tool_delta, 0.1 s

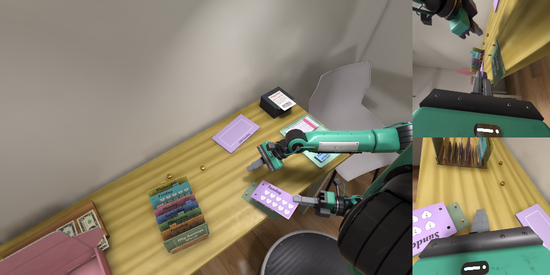R 122 909 528, -76 64 -14, -40 -29 87, 0. L 276 919 392, -97 8 21, 7 100 -4, 1. Base. Camera 983, -5 80 60, 100 6 0

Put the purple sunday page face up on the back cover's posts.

R500500500 L502502505500500500499
